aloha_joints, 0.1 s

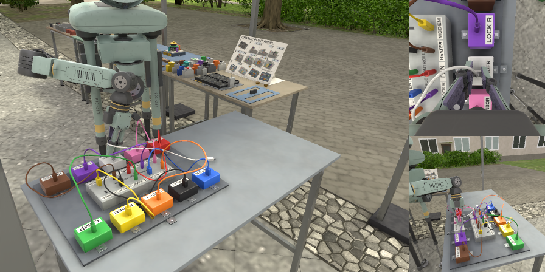R joints 86 108 -75 142 -82 95 -53, 535 -121 85, 11 -29 -95, -94 -35 0, 17. Torso joints 619. Base. Camera 1501 -171 628, -82 34 -46, 37 93 3
[1.494, 1.889, -1.312, 2.470, -1.425, 1.663, -0.925, 0.14, 0.619, 0.000, 0.000, 0.000]

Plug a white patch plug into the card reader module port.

[1.491, 1.883, -1.329, 2.473, -1.439, 1.657, -0.922, 0.07, 0.618, 0.000, 0.000, 0.000]
